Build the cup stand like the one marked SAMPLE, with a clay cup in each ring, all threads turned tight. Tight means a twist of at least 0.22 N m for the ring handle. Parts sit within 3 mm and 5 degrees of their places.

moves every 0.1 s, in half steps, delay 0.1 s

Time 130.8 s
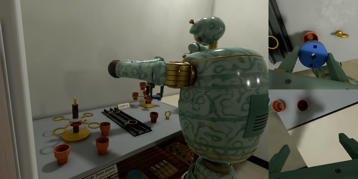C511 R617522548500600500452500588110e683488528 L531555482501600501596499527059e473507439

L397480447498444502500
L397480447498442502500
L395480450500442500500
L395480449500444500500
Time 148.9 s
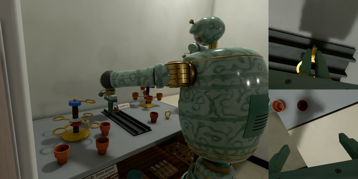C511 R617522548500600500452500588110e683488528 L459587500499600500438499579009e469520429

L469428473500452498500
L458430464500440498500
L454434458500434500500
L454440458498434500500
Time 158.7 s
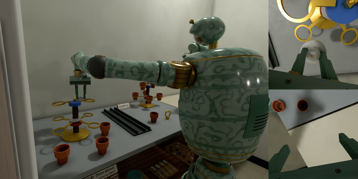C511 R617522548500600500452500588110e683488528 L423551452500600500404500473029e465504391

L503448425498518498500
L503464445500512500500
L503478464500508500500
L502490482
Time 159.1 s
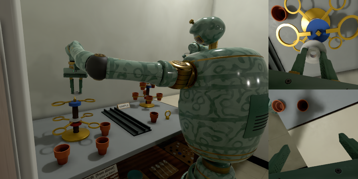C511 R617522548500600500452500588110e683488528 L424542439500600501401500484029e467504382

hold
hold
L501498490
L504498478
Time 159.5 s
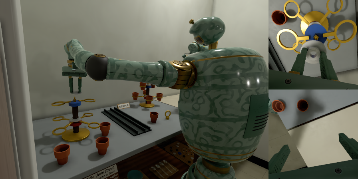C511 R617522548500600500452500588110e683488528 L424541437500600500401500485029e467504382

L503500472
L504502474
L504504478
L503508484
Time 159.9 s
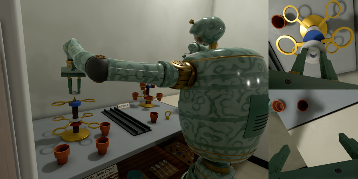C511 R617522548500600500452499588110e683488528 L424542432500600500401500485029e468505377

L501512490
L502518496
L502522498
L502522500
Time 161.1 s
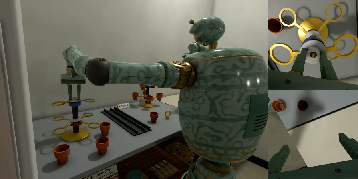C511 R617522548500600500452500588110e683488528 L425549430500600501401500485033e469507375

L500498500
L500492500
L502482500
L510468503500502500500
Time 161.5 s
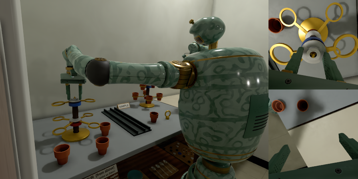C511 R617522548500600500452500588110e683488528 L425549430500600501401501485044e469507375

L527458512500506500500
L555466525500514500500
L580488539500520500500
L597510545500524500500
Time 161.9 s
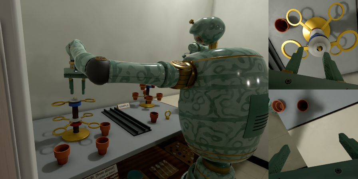C511 R617522548500600500452500588110e683488528 L430542433500600501400500490044e469506375

L603520549500526500500
L605524549500528500500
L603524549500528498500
L603524549500528498492e490490527
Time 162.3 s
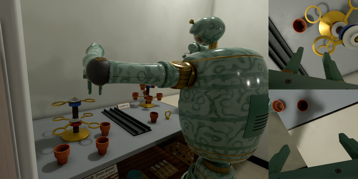C511 R617522548500600500452500588110e683488528 L450545443499600500400499508044e469507375

L603526549500530498500e487486533
L605524548500530498500e486486543
L603524549500532498500e485486554
L603524551500532498500e486484564
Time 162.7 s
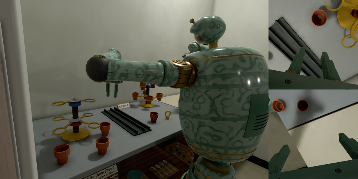C511 R617522548500600500452500588110e683488528 L474550454500600500405500531036e466504385

L603524551500532498500
L605524549502532498500
L605522549502532498500
L605524549500532498500
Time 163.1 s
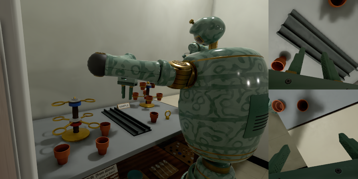C511 R617522548500600501452499588110e683488528 L494555464500600500414500552036e464501401

L607524550500532498500
L605524550502532498500
L605522549502532498500
L605522549502532498500
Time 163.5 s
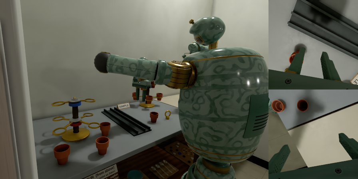C511 R617522548500600500452499588110e683488528 L516560475499600499428500570036e468500425

L605522549502530498500
L605524551502530498500
L605524551500528498500
L605524549500528498500
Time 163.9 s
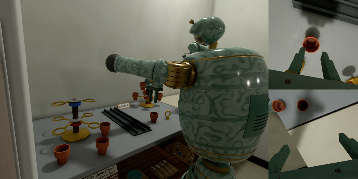C511 R617522548500600500452499588110e683488528 L536565485500600499445500583036e479502448

L605524549502526498500
L597528545502524498500
L582536539502520498500
L559540527502516498500
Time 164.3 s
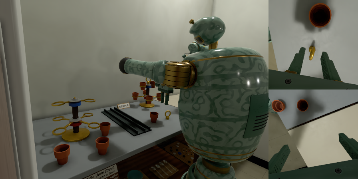C511 R617522548500600500452499588110e683488528 L554569493500600499459501591036e491505462

L532536515
L513524505502504500500
L502510502
hold
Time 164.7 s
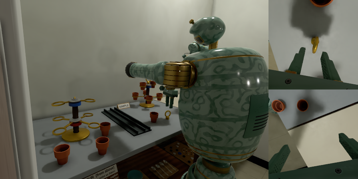C511 R617522548500600500452500588110e683488528 L562577497500600500466500594036e498511468

L500500500
hold
L498506500500500500494
L496516504
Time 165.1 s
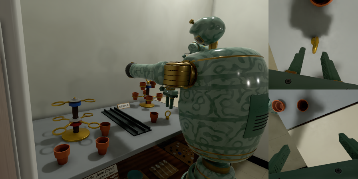C511 R617522548500600500452500588110e683488528 L562577497500600500466500594035e498511467

L497532506
L498548504
L500554502500498498500
L500544500
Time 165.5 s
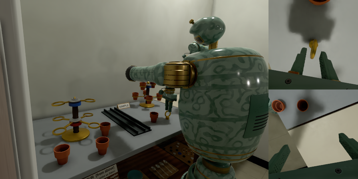C511 R617522548500600500452500588110e683488528 L561585498500600499466500594030e498516467

L500532500502500500500
L500522500e502524496
L502514498500500500470
hold
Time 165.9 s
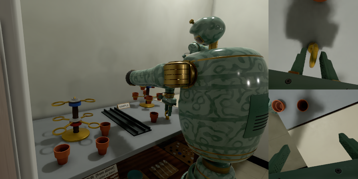C511 R617522548500600500452499588110e683488528 L562591498500600500466500594030e498522467

hold
hold
L500494500
L498482498500498500500
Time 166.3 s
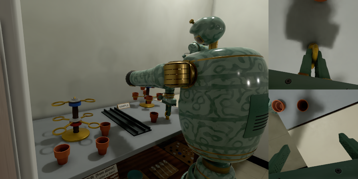C511 R617522548500600500452500588110e683488528 L562592498500600500465500594009e498523466

L491462495500490500500
L481440490500476500500
L470422485500464500500
L458410478500454500500
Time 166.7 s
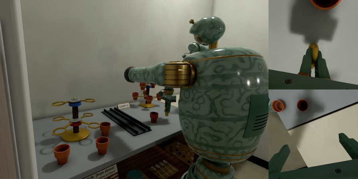C511 R617522548500600500452500588110e683488528 L558581497501600500451500587009e494514465

L449404475498448500500
L447402471498444500500
L445404471498444500500
L443408469498442500500
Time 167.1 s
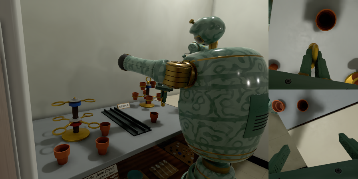C511 R617522548500600500452500588110e683488528 L548561491501600500422500563009e485495455

L435412468498438500500
L428420462498436500500
L420432459498434500500
L414442456498434502500
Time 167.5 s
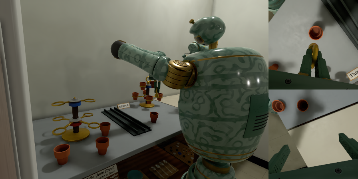C511 R617522548500600500452500588110e683488528 L533545484501600500403501522009e478481438

L407452454498434502500
L405460453498432500500
L403472453500432500500
L401480451500432502500
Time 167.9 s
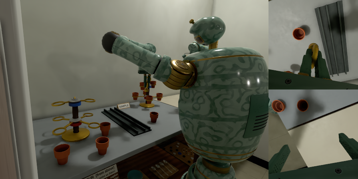C511 R617522548500600500452500588110e683488528 L517537476501600500402501481009e473478422

L401488449498432502500
L401492451498432500500
L399496451500432500500
L399498449500432500500
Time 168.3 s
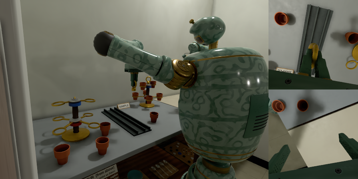C511 R617522548500600500452500588110e683488528 L494535465501600501426501433009e468483397

L401500449498432500500e494552432
L399500449498432500500e497554444
L397500449498432502500e499554448
L397498449500434502500
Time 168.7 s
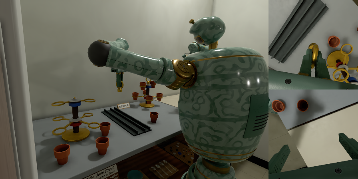C511 R617522548500600500452500588110e683488528 L476535456501600500459501409009e468491386

L397498447500434502500
L397500447500436500500
L397502447498438500500
L397502447498440500500
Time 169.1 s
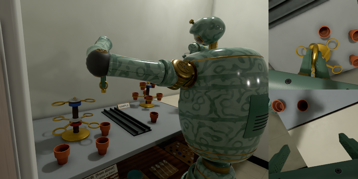C511 R617522548500600500452499588110e683488528 L453536444501600501509500400009e469501377

L397500447498442502500
L397500447500442502500
L403500451500448502500
L414502456500456502500
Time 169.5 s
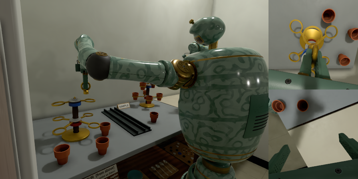C511 R617522548500600500452499588110e683488528 L432536434501600501547500412009e469502376

L433502466498466502500
L456500476498478502500
L474498484500488502500
L489498493
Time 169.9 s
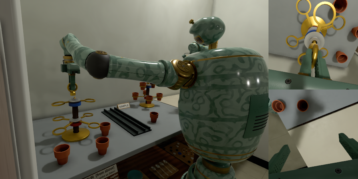C511 R617522548500600500452499588110e683488528 L422537429501600500561500421009e469501377

L498498498500498500500
hold
hold
L506498503498500500500
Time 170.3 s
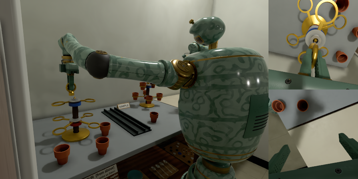C511 R617522548500600500452500588110e683488528 L421536428500600500562500422009e468501378

L513498507498500502500
L515498509498500502500
L515500509
L511506505498500500500
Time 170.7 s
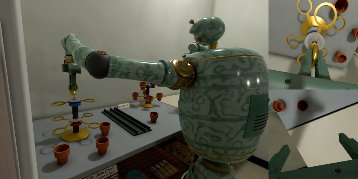C511 R617522548500600500452500588110e683488528 L423536430499600499562500422009e469501377

L506512501
L502514502
L500514500
hold
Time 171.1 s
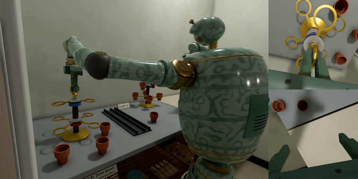C511 R617522548500600500452499588110e683488528 L424539431499600498562499422009e468502377

hold
hold
hold
L502496502500508500500
L502496502500522500500
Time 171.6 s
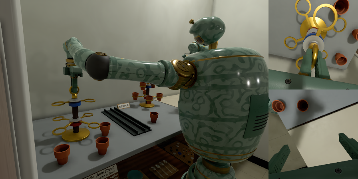C511 R617522548500600500452499588110e683488528 L424540430499600498562499422009e469503377

L500498502500562500500
L500498502500600500500
L500498502500618500500
L500498504498622500500
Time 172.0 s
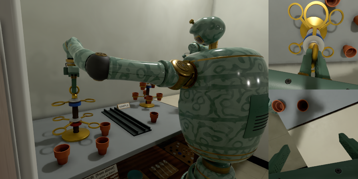C511 R617522548500600500452499588110e683488528 L424540430499600499526499403009e469503377

L500498504498624502500
L500498504498626502500
L502498504498626500500
L502498504498624500500
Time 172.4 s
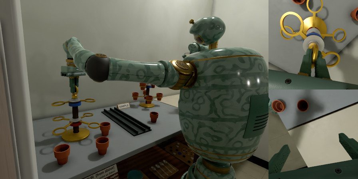C511 R617522548500600500452499588110e683488528 L424540431499600500434499425009e469504376

L502498504498624500500
L502498504498626500500
L502498502498624500500
L502498502498626500500e500496504
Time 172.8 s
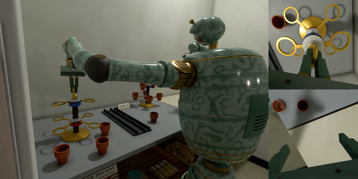C511 R617522548500600500452499588110e683488528 L424540431500600501400500492009e469505376

L502498502498624500500
L502498502498624500500
L502498502500624502500
L502498502500624502500
